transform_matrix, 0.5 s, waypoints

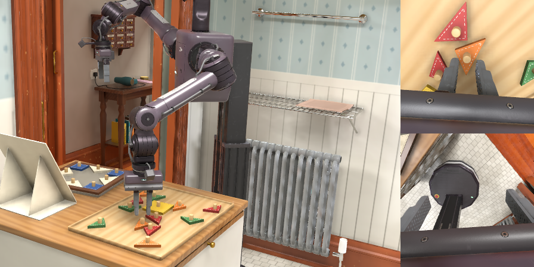R 423 -160 338, -4 3 -100, 10 -99 -4, 110. L 379 613 56, 0 0 -100, 100 -5 0, 24. Base. Camera 631 2052 682, -27 -93 -25, -96 27 5
right matrix: 0.994 0.101 -0.036 0.423 0.103 -0.994 0.034 -0.160 -0.032 -0.037 -0.999 0.338; gripper: 0.110
left matrix: 0.053 0.999 0.002 0.379 0.999 -0.053 -0.002 0.613 -0.002 0.002 -1.000 0.056; gripper: 0.024
base: 0.000 0.000 0.000

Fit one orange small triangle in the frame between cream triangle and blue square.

right matrix: 0.994 0.102 -0.036 0.423 0.103 -0.994 0.035 -0.160 -0.032 -0.039 -0.999 0.338
left matrix: 0.066 0.998 0.001 0.378 0.998 -0.066 -0.001 0.616 -0.001 0.001 -1.000 0.053
